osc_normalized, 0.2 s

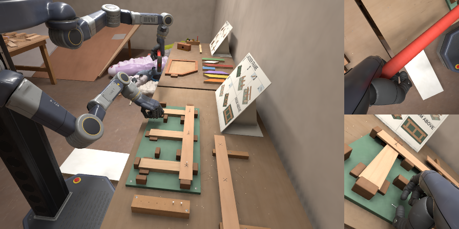R 453 166 27, 14 -1 -99, 99 0 14, 4, tips 18 33 107, 19 60 108, 6 43 74, -10 40 66, -22 39 59. L 357 571 192, -78 -18 -60, -61 1 80, 0, tips 35 -65 102, 21 -42 64, 6 -40 64, -9 -37 60, -22 -34 57. Base. Camera 604 -616 573, -7 83 -55, 99 10 3

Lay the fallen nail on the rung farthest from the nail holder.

[0.002, 0.003, -0.024, -0.002, 0.002, -0.054, 0.93, 0.000, 0.000, 0.000, 0.000, 0.000, 0.000, 0.000, 0.000, 0.000, 0.000, 0.000, 0.000, 0.000, 0.000, 0.000, 0.000, 0.000, 0.000, 0.000, 0.000, 0.000, 1.00, 0.000, 0.000, 0.000, 0.000, 0.000, 0.000, 0.000, 0.000, 0.000, 0.000, 0.000, 0.000, 0.000, 0.000, 0.000, 0.000, 0.000, 0.000]
